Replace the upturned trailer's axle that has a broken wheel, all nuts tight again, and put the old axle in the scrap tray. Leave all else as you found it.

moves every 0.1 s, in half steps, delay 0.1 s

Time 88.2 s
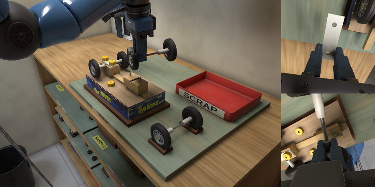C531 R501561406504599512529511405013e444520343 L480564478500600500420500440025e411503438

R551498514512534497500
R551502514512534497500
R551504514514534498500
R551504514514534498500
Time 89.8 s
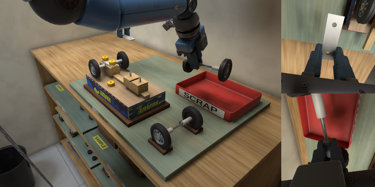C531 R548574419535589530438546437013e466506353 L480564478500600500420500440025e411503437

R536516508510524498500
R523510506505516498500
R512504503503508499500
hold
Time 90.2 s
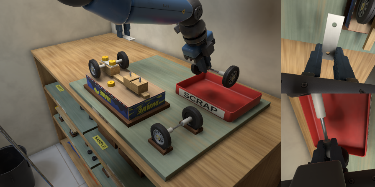C531 R554577420540587530430550448013e470500357 L480564478500600500420500440025e411503437

hold
hold
hold
hold
R498502499 L500504500
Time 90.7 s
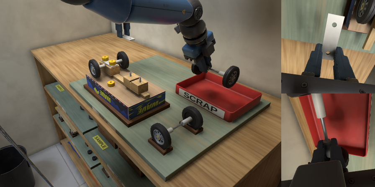C531 R554577420540587530430550448013e470500356 L480564478500600500420500440025e411503438

R498514499e496520498 L498516499e500518500
R498532499e496538498 L498530499e498536499
R500546500e500544500 L498544499e500544500
R502550501e505538504 L502552501e500542500
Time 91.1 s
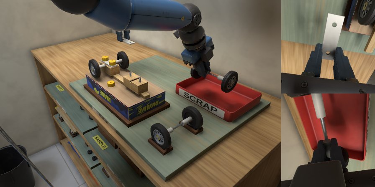C531 R554584420540587530430550448013e470507356 L480570478500600500420500440025e411509437

R502548501e503538503 L502550501e500542500
R500542500e500542500 L500542500e500542500
R498540499e498542499 L498540499e498542499
R498534499e496544498 L498534499e498542499
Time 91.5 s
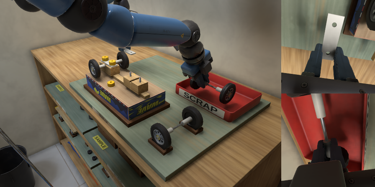C531 R554594420540587530430550448013e471515357 L480581478500600500420500440025e411519438

R500520500e494544495 L498520499e500536500
R500506500e495524497
Re498504499
hold
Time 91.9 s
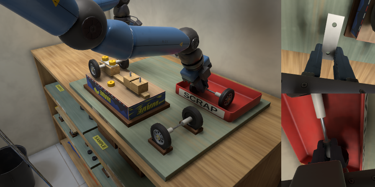C531 R554597420540587530430550448013e470521356 L480583478500600500420500440025e411524437

hold
hold
R500500500500500500523
hold
hold
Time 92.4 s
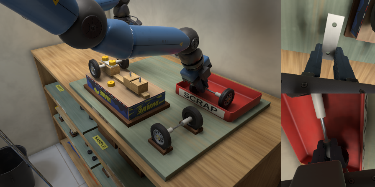C531 R554597420540587530430550448014e470521356 L480583478500600500420500440025e411524437

hold
hold
hold
hold
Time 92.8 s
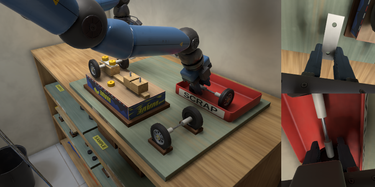C531 R554597420540587530430550448036e470521356 L480584478500600500420500440025e411524437

hold
R498496499e498496499 L500496500
R498484499e498484499 L500486500e500484500
R500468500e500468500 L500470500e500468500
R500454500e498462499 L498456499e500460500
R498446499e495464496 L499446497e500460500
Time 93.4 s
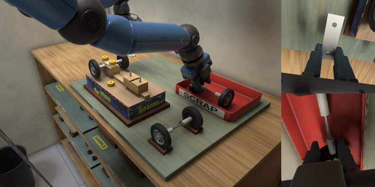C531 R554592420540587530430550448036e470515356 L480579478500600500420500440025e411518438

R498452499e496464498 L499450497e500460500
R500460500e500462500 L500458500e500460500
R500466500e500462500 L500464500e500462500
R500464500e500462500 L500464500e500462500
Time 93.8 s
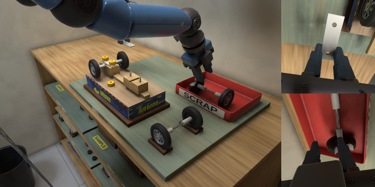C531 R554582420540587530431550448036e470507356 L480568478500600500420500440025e411509437

R500468500e502458501 L500470500e500462500
R500482500e503464503 L500482500e500470500
Re504482502 L498494499e500486500
hold
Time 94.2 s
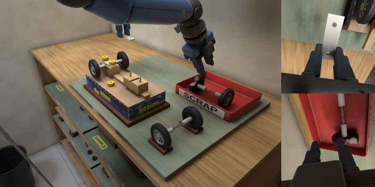C531 R554577420540587530431550448036e470500357 L480563478500600500420500440025e411503437

hold
hold
R491498487496492500500
R481498474493480501503
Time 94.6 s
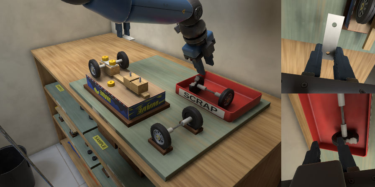C531 R554577420539587530431550447036e469502356 L480563478500600500420500440025e411503437

R475500464491472500500
R471498458488468501506
R467500456488466503500
R469500457488466501500 L500500500
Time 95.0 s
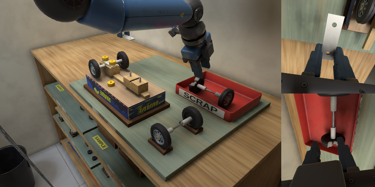C531 R548577412532590531444544430042e464509348 L480563478500600500420500440025e411503437

R469500457487466500500
R468500455486466502504
R468500455488466503500
R468500455488466503500
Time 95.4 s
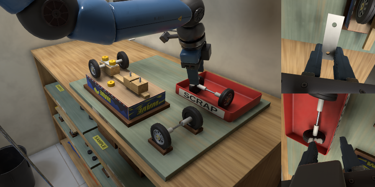C531 R541577402523593529464536414046e459514342 L480563478500600500420500440025e411503437

R470500455486466502500
R468500455486466502504
R468500455486466502500
R470500455488466501500
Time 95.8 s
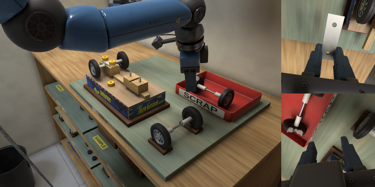C531 R534577392515596524488526404050e455517338 L480563478500600500420500440025e411503437

R471500454488466503500
R469500453486466502504
R469500453486466502500
R471498454488466503500
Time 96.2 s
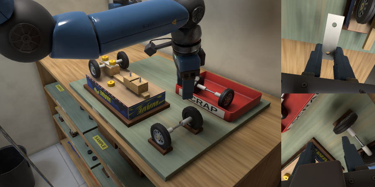C531 R527577382508598517514516402054e451520334 L480563478500600500420500440025e411503437

R471498454488466501500
R470500455487466500504
R468500455486466502500
R471500454486466502500
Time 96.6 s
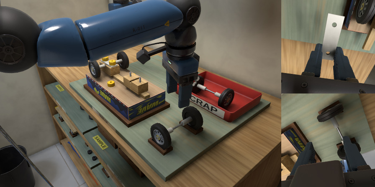C531 R521577371503600509539507408058e446522330 L480563478500600500420500440025e411503437

R474506460488466503500
R480514467488470501500
R487526476493484501500
R491532487497494501503
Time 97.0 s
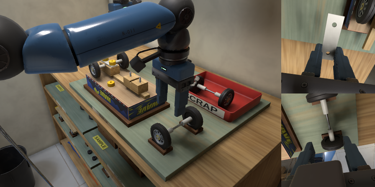C531 R516579363501600501559500419058e443523328 L480563478500600500420500440025e411503437

R494522493
hold
R500500500
hold
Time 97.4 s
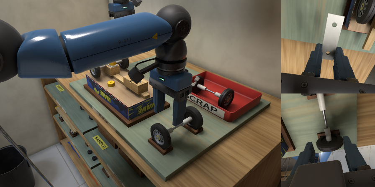C531 R515583362500600500560500420061e442523328 L480563478500600500420500440025e411503437

hold
hold
R500516500500502500494
R500534500500502500478
R500542500
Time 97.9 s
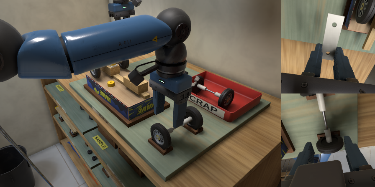C531 R515587362500600500560500420061e442523328 L480563478500600500420500440025e411503437

R499542502500500500471
R498538499
R498530499
R500524500
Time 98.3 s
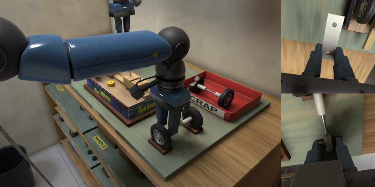C531 R515595362500600500560500420032e443523328 L480563478500600500420500440025e411503437

R500520500
R500514500
hold
hold
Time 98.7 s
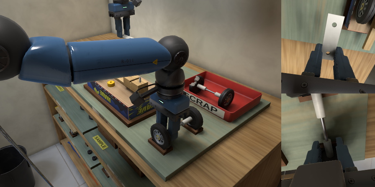C531 R515599362500600500560500420032e444523329 L480563478500600500420500440025e411503437

R500498500500500500468
hold
hold
hold
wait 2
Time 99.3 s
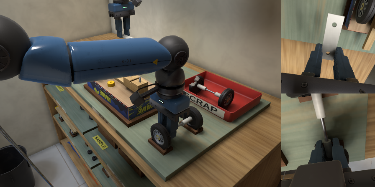C531 R515598362500600500560500420013e444523329 L480563478500600500420500440025e411503437

hold
hold
R498482499
R498460499
R500436500
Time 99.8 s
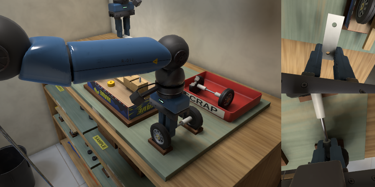C531 R515596362500600500560500420013e443523328 L480563478500600500420500440025e411503437

R500420500
R497406503
R492400507500500500500
R481408527
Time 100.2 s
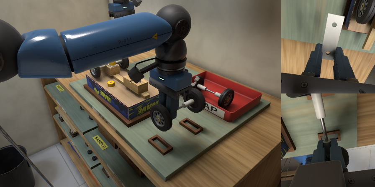C531 R514577362500600500559500420013e442523328 L480563478500600500420500440025e411503437

R465426548
R451454568
R441480581
R438494586
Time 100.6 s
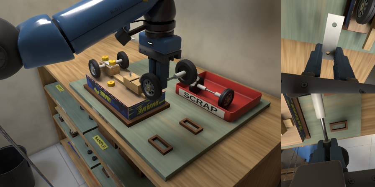C531 R506564374500600500559500420013e440523332 L480563478500600500420500440025e411503437

R438498586
R439500584
R441502581
R450518565
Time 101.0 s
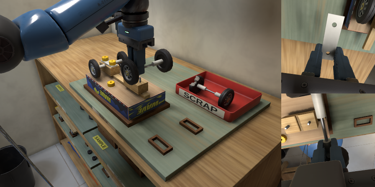C531 R492564393500600500559499420013e438523337 L480563478500600500420500440025e411503437

R466536546
R482546525
R495548506
R501542498
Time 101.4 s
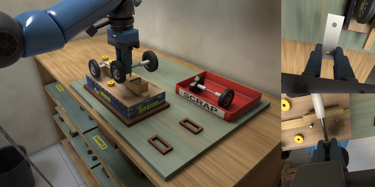C531 R485572401500600500560500420013e436523339 L480563478500600500420500440025e411503437

R503532499
R500516500
hold
hold
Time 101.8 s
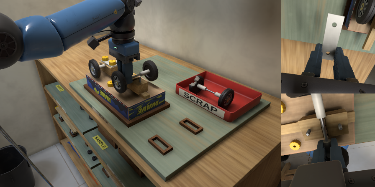C531 R486578401500600500559500420013e436523338 L480563478500600500420500440025e411503437

hold
R500500500
R500504500
R500506500
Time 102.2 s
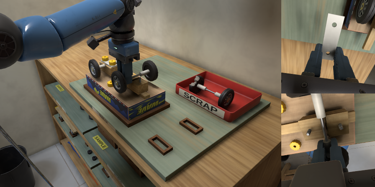C531 R486578401500600500560500420013e436523339 L480563478500600500420500440025e411503437

R500508500
R500510500
R500508500
R500508500
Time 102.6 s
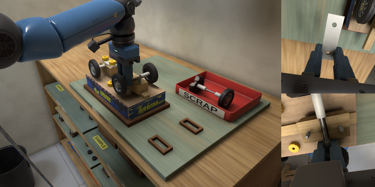C531 R486580401500600500560500420013e436523339 L480563478500600500420500440025e411503437

R500508500
R499508497
hold
R499504497
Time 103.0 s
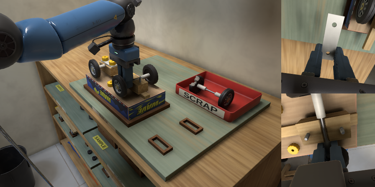C531 R486582401501600501560500420013e436523338 L480563478500600500420500440025e411503437

hold
hold
R500500500500500500500
hold
hold
hold
R500498500
hold
hold
hold
R500500500500500500519
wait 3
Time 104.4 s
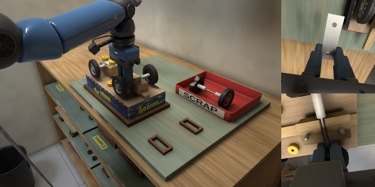C531 R486581401500600500560500420013e436523339 L480563478500600500420500440025e411503437

hold
hold
hold
hold
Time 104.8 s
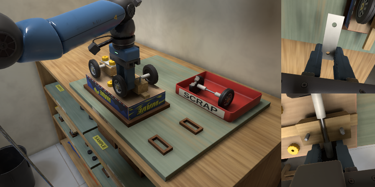C531 R486582401500600500560500420032e436523339 L480563478500600500420500440025e411503437

hold
R498476499
R499454497 L500500496
R498440499 L504500473
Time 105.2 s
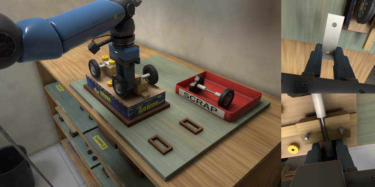C531 R486578401500600501560500420032e436523338 L480563478500600500420500440025e411503437

R503436497500500500507 L507500446
R522444481 L511500419
R544456463499500502517 L514500403
R562472447 L514502397
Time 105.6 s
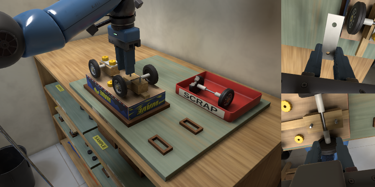C531 R489566399500600501560500420032e439522339 L482564465500600500420500440025e410508429

R574486439498500499525 L514502397
R578492435 L514502398
R578490435500500500511 L512502398
R578490437 L514502398
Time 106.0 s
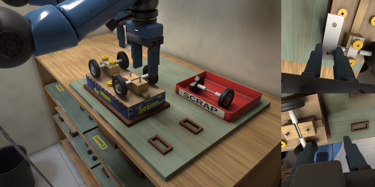C531 R505562385500600500560500420066e445521337 L485564442500600500420500440025e408511419

R578492437498500499510 L514502398
R578490435499500497500 L514502403
R578490437501500498510 L512506411
R574492439 L509516433
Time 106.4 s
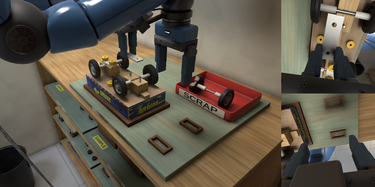C531 R523560371500600500560500420087e455518335 L488565420500600500420500440025e409511411

R568492443498500499504 L506526459
R553494456 L502532481
R537494473 L501532494
R517496486 L500520500
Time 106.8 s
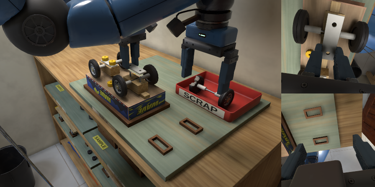C531 R536559360500600500560500420094e463514333 L490571412500600500420500440025e410511408

hold
hold
hold
L498500499
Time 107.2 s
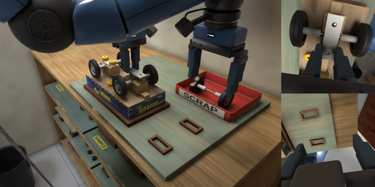C531 R538558359500600500560500420094e463514333 L490572412500600500420500440025e410511408

hold
L500502500
L500504500
L498508499
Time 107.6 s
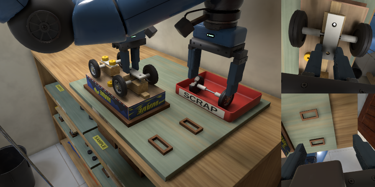C531 R538559359500600500560500420094e463514333 L489573412500600500420500440025e410511408

L498510499
L498510499
L500508500
L500508500
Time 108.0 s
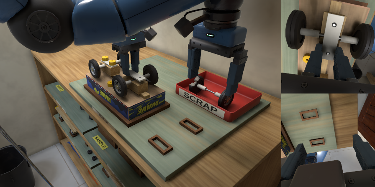C531 R538559359500600500560500420094e463514333 L489575412500600500420500440025e410511408

L500508500
L500508500
L500508500
L500506500
